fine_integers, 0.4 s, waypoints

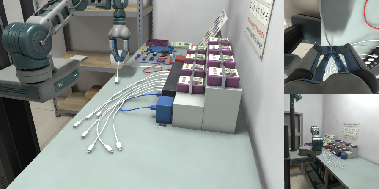R 303 307 906, 3 -21 -98, 82 -55 15, 1, tips 0 -9 158, 11 0 158, 0 11 159, -11 0 160. Base. Camera 743 -795 1276, -26 86 -44, 96 28 -1
30294,30703,90645,26052,13631,-961,102,0,-926,15812,1126,0,15798,0,1076,15897,-1120,0,15984,0,0,0

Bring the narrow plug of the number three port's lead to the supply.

30620,30946,87722,26052,13627,-963,0,0,-71,15371,-51,0,15222,0,-365,15164,418,0,15163,-6,0,6
